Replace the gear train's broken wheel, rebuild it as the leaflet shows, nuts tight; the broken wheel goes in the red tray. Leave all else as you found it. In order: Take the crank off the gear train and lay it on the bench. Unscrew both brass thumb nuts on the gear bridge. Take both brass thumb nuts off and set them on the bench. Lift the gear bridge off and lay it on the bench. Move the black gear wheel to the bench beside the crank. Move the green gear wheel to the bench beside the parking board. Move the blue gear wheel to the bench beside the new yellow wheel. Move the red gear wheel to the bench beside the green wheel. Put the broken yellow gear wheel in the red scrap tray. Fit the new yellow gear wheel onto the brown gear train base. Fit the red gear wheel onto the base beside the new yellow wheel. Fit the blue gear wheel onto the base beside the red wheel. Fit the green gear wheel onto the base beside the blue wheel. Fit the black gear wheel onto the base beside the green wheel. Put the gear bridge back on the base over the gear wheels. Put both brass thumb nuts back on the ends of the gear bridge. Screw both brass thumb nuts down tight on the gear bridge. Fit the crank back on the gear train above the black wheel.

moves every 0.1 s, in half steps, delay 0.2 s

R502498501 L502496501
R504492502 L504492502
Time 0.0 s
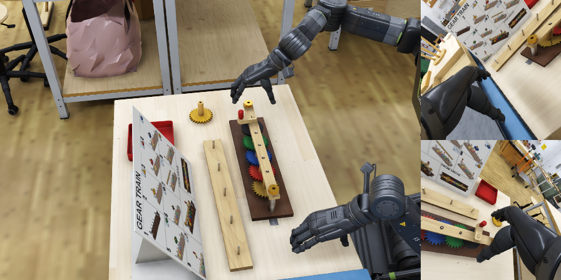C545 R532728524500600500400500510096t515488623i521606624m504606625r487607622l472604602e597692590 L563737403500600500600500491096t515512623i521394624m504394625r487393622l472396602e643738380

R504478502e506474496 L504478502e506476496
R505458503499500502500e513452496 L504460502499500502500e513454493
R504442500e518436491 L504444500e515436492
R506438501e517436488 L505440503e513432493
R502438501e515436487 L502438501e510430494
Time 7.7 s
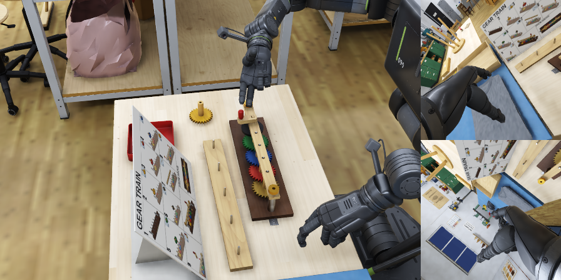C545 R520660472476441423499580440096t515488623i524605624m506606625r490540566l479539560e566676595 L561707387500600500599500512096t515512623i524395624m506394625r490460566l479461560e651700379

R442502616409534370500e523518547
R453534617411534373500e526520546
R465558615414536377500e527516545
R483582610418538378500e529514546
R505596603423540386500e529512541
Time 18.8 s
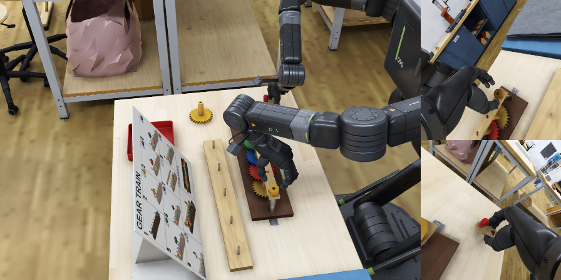C545 R555767565500600500487500599018t515531624i523564625m506564624r490542556l478541551e569677602 L541738452500600500408501539037t515479624i524427625m506427625r490460566l478461560e581671425

R503512499
hold
hold
hold
Rt501520493i499489497m499491497r500501500
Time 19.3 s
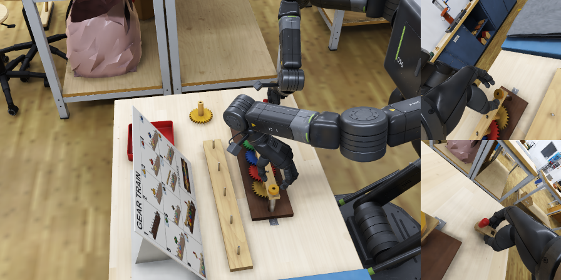C545 R555769564500600500487500599018t515531624i523564625m506564624r490542556l478541551e569679602 L541738452501600500408501539037t515479624i524427625m506427625r490460566l478461560e581671425

R500498500t500507498i500496499m500497499
Rt500499500i500501500m500501500r500499500
R500494500t500499500i500501500r500499500
R503470499t500499500i500502500m500502500
R503444499t500498500i500502500m500502500
R503430499t500493500i500506500m500506500r500500501l500499501
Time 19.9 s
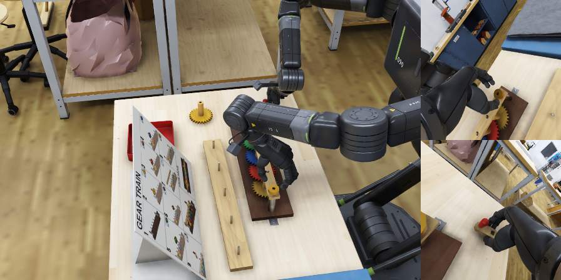C545 R555768565500600500487500599023t515529624i523566625m506566625r490541556l478541551e569678602 L541738452501600500408501539037t515479624i524427625m506427625r490460566l478461560e581671425

R503430499t500492500i500506500m500507500r500499502l501498503
R503422499m500504500r500499506l501498505
R499410497r500499504e509448513
R487406487500506500500r500500503
R470414474500512500500r500500502l500500502
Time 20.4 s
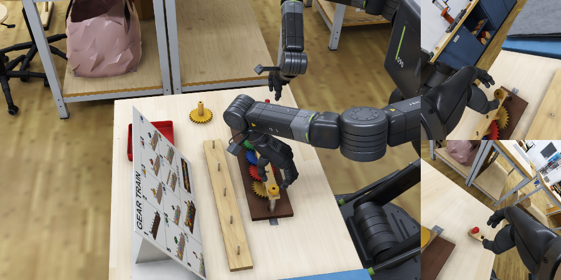C545 R555749564500600500487500599037t515521624i523573625m506573625r490540561l479539556e571668607 L541738452501600500408501539037t515479624i524427625m506427625r490460566l478461560e581671425

R447444454501522498500m500501500r500500502e477464448
R428476437501530498500r500500502l500500502e464476415
R418494428500534500500r500500502e461490400
R417498425499532502500r500500502l500500502e465492391
R430502438499528502500r500500502e474500404
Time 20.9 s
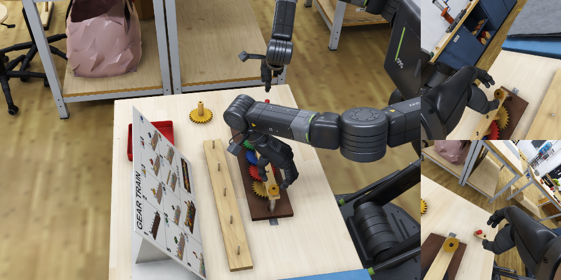C545 R541737553500600500507500600038t515521624i523573625m506574625r490540564l478539558e566660593 L541738451500600500408501539037t515479624i524427625m506427625r490460566l478461560e581670425

R445498453501522503500
R470498474499512502500
hold
hold
hold
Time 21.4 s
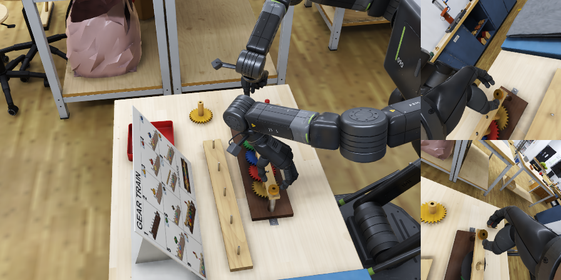C545 R530738542500600500522500598038t515520624i523573625m506574625r490540566l478539560e562661578 L541738451501600500408501539037t515479624i524427625m506427625r490460566l478461560e581671425

hold
hold
hold
R502512501 L503510499501500503500
R502524501 L503522499
R504530502501502498500 L503530499
